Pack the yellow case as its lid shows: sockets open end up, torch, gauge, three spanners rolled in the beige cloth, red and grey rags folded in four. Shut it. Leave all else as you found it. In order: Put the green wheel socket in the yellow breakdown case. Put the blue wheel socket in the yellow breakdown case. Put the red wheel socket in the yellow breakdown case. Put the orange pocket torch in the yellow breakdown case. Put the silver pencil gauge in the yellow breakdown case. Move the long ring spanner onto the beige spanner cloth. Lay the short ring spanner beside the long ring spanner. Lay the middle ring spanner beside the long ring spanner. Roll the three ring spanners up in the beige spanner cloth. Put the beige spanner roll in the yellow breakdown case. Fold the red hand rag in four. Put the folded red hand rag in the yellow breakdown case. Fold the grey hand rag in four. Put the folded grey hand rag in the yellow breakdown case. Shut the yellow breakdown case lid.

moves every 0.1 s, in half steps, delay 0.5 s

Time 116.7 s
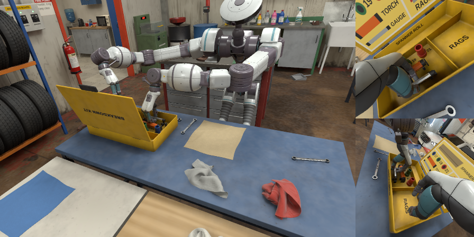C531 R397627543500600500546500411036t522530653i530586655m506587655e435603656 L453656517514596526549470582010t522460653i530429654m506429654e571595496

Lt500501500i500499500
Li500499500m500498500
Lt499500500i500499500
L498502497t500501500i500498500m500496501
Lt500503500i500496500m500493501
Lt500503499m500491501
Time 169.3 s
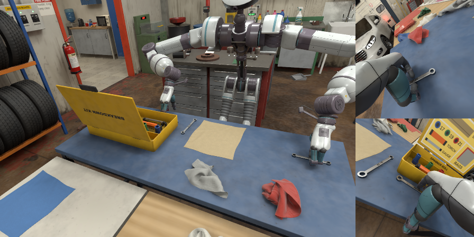C531 R474663543500600500449500414086t521486652i522630652m509554593e441596671 L636669422500600500543500590009t524463633i527421634m509446593e735578511

Lt500499500
Ri500503499 Li499499502
Ri500504499
Li499498502
Li500499502
R501500502i500499500 Lt500496500i500503501
R504500505 Lt500495500i501504501
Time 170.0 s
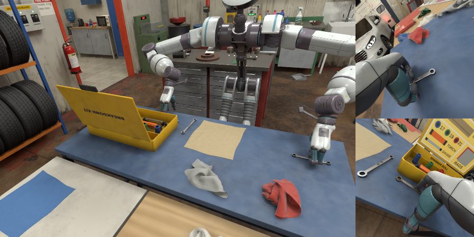C531 R474663543500600500449500414084t521486652i521627653m509554593e441596671 L635669422500600499543501590009t524463633i526422635m509446593e735578511

R504500509 Li501505500
R507500512 Lt500497500i500504501
R506500515 Lt500498500i500504501
R508500514 Lt500502500i500499501
R508500514 Lt500500499i500500499m500500499
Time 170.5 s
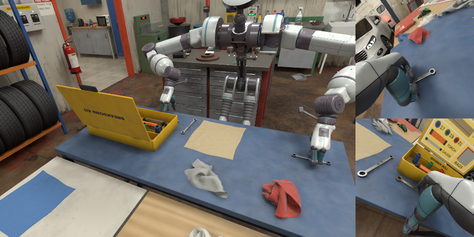C531 R474663543500600500449500414086t521486652i521630652m509554593e441595672 L635669422500600499543501590006t524461633i526423635m509446593e735578511

R508500514 Lt500499498i500501499m500501496
R508500514 Lt500498499
R508500514 Lt500498500i500502501m500500496
R508500514i501499500 Lm500500496
R506500515 Lm500500496
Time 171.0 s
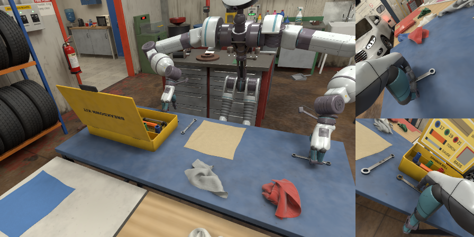C531 R475664546500600500449500414086t521486652i521630652m509554593e442593674 L635669422500600499543501590001t524458633i527428635m509446593e735578511

R507500512 Lt500497499i500502500m500500496
R504498509i500499501 Lm500500496
R502500506i499500501
R501500502 Lm500499498
Lm500498498
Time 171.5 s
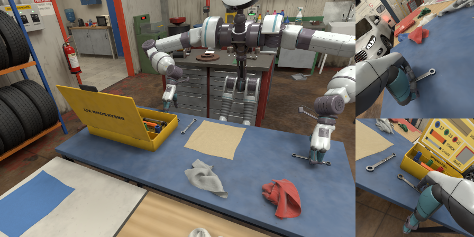C531 R478664550500600500449500414085t521486652i522629652m509554593e442590677 L635669422500600499543501590000t524458633i527428634m509446587e735578511

hold
R500500500
Ri500502499
L501504502
R498498497 L501500502
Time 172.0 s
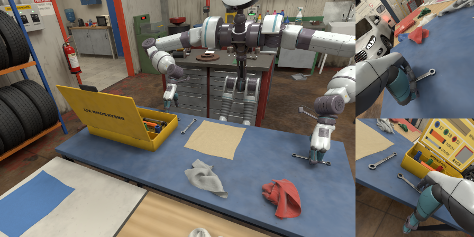C531 R479663552500600500449500414085t521486652i521629653m509554593e442589678 L635669422500600499543501590000t524457632i527428634m509446582e735578511

R497496492i500504499 L501496502e499492498
R494494489 L501492502
R491490482i500504499 L500486500i501503499
R485486474 L500486500t501498500
R482482469 L499484498
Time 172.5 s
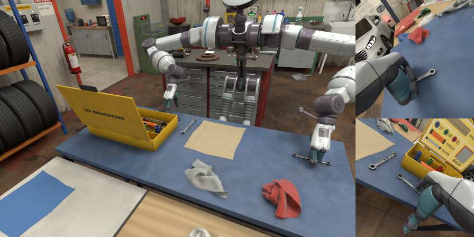C531 R479663552500600500449500414084t521486652i521626654m509554593e442588678 L635669422500600499543501590001t524457632i527428634m509444581e735578511

R481484467 L500486500t501497500i500503499
R482484469 L500486500
R485486474 L500490500t500497499i500503499
R491490484 L500494500t500496498
L500498500
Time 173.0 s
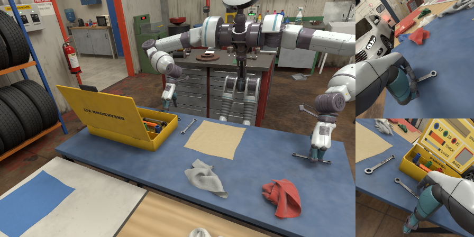C531 R476661547500600500449500414085t521486652i521629653m509554593e442590676 L636667422500600500543500590000t524457633i528429635m509444581e736576511

hold
hold
hold
hold
R500502500
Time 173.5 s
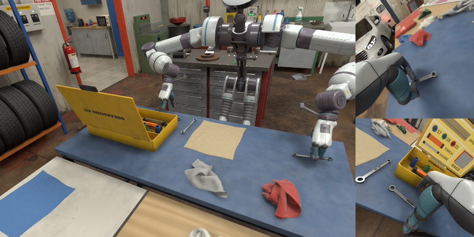C531 R472657541500600500449500414085t521486652i521628653m509554593e441594671 L636664422500600500543500590000t524457633i527429635m509444580e736576512

hold
R498502501
hold
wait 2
R499502498500502500500t500502501i500497501 L500504500
R499504498500506500500t500505501i500494501 L500508500
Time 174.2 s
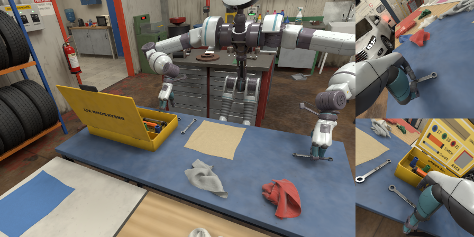C531 R472658541500600500449500414085t521486652i521628653m509554593e441594671 L636664422500600500543500590000t524457633i527429635m509444580e736576512

R499508498500510500500t500509501i500491501 L500512500
R499510498500514500500t500511501i500491500 L500512500
R498510497500516500500t500511501i500493499 L500512500
R496510498500514500500 L500512500
R497508500500510500500i500495499 L500512500
R500506500500508500500t500502498i500493500 L500510500
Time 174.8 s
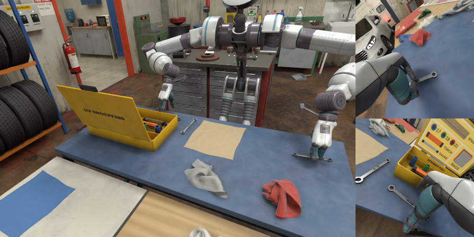C531 R472658541500600500446500416076t522490653i522619656m509554593e441596671 L636666422500600500543500590000t524457633i527429635m509444580e736576511

Rt500505499i500491496
Rt500508499i501490490
R499500498t500509498i502490485
Rt500510493i502491485
Rt502511485i502491490
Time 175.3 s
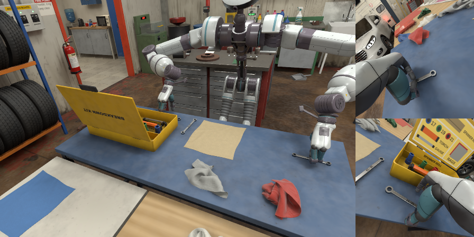C531 R471660541501600500437500422059t522502654i522609655m509554593e442600668 L635668422500600500543500590000t524456633i527429635m509444580e736577511

Rt502510482i501491495
Rt501508487i501490499
Rt500508494i501495500
Rt500509498i501495500 Lt501498500
R500502500t500508499i500496500 Lt500499500i500501500
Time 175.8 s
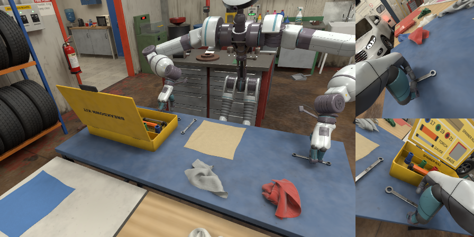C531 R472661541500600500437500423035t523517647i524592637m509554593e442600668 L635668422500600500543500590000t524456633i527429635m509444580e736577511

Rt500506500 Lt500501500i500499500
Rt500502500i500498500
R499502498t500502500e498494497 Lt500502500i500498500
R499504498t500502500 Lt500502500
Rt500500499i500499499m500500499 Lt500504500i499496500
